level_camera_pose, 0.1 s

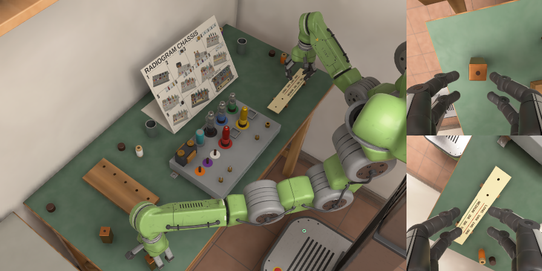R 389 1192 1171, 0 100 0, -100 0 5, 42, tips 18 -29 146, 18 29 147, -18 29 146, -18 -29 147. L -137 1253 457, 0 100 0, -64 0 77, 47, tips 18 31 147, 18 -32 147, -18 -31 147, -18 30 147. Base. Camera 1341, 1 81 59, 100 -1 0
R597798543500600500400500505042t500500500i500500500m500500500r500500500 L466813364500600500436500577047t500500500i500500500m500500500r500500500 B500500500

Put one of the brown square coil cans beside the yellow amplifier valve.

Ri500501500r500501500 L465815365i500499500r500499500
